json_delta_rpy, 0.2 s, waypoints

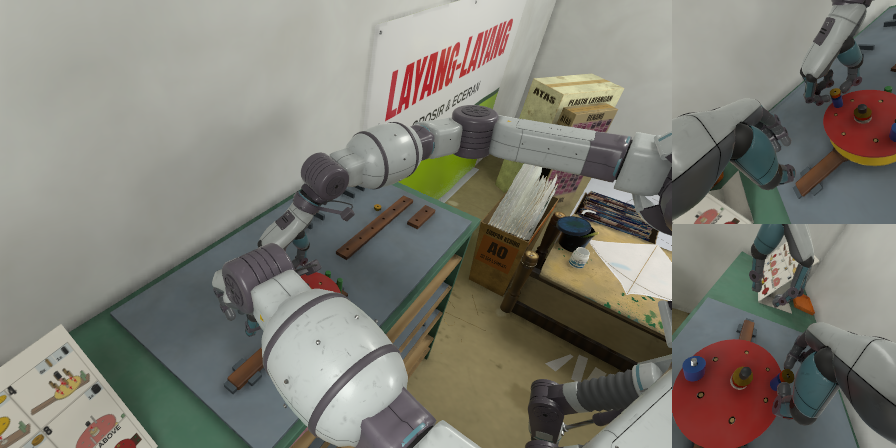R 849 186 952, -1 1 -100, 57 82 0, 13, tips 24 34 133, 27 80 134, 8 56 87. L 833 373 1002, -1 0 -100, -89 45 1, 34, tips 21 -31 153, 34 -85 154, 9 -86 154. Base. Camera 499 808 1677, 27 -73 -63, -92 -39 7

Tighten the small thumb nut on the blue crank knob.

{"right": {"position": {"x": 0.0, "y": -0.4, "z": 0.4}, "rotation": {"roll": -0.7, "pitch": -0.1, "yaw": 0.0}, "grip": 0.10, "thumb": {"thumb_x": -13.0, "thumb_y": 1.0, "thumb_z": 0.0}, "index": {"index_x": 11.0, "index_y": -3.0, "index_z": 0.0}, "middle": {"middle_x": 0.0, "middle_y": 0.0, "middle_z": 0.1}}, "left": {"position": {"x": 0.4, "y": 0.0, "z": 0.5}, "rotation": {"roll": -0.1, "pitch": -0.2, "yaw": 0.0}, "thumb": {"thumb_x": 0.2, "thumb_y": -1.0, "thumb_z": 0.1}, "middle": {"middle_x": 0.0, "middle_y": -0.5, "middle_z": 0.0}}, "base": {"forward": 0.5, "left": 0.1, "turn_left": 0.0}}
